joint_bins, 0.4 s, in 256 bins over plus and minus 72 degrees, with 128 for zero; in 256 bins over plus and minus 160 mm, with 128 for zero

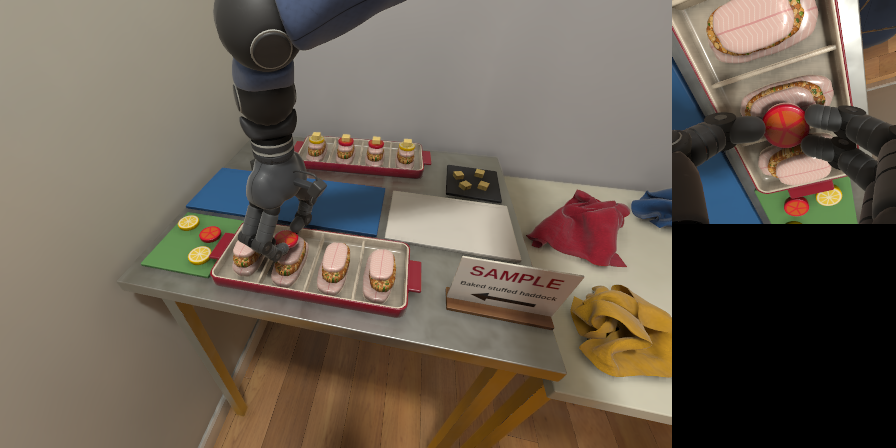R joints 131 13 -112 123 -58 26 55, 552 68 72, 1 0 -100, -82 58 0, 33, tips 0 -28 158, 15 27 160, -15 27 160. Torso joints 531. Base. Head -2 41. Camera 139 -8 474, 75 -3 -66, -4 -100 0

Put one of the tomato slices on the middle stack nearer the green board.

127 129 127 130 129 126 128 50 128 129 128 128 128 128 128 128 128 129 128 128 128 128 128
